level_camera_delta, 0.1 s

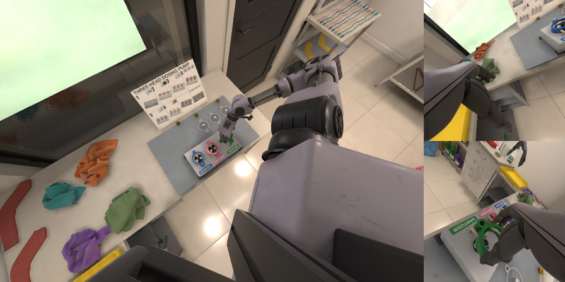R 90 789 292, 0 100 0, -54 0 -84, 69, tips 16 2 125, 24 84 125, 5 87 125, -12 43 56, -28 40 51. L -164 710 -249, 0 100 0, 78 0 -63, 96, tips 15 12 123, 26 -105 124, 5 -106 125, -16 -106 122, -40 -102 103. Base. Camera 1732, 0 95 31, 100 0 0

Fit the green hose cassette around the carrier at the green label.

R501503499500502500485t502530498i499488499m500483497r500500500l500500500 L500500500 B500500500
